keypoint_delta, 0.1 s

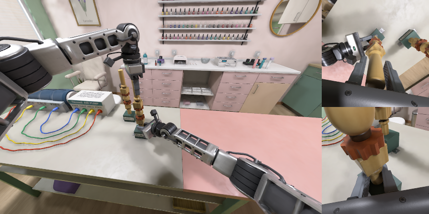R -113 448 438, -71 42 56, 62 0 79, 24. L -111 220 437, 0 100 0, -42 0 91, 36. Base. Head 6 36. Camera 524, 0 58 81, 100 0 0

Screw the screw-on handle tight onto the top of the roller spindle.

R500500500515500520485500481 L500500500495501495505500501 B500500500
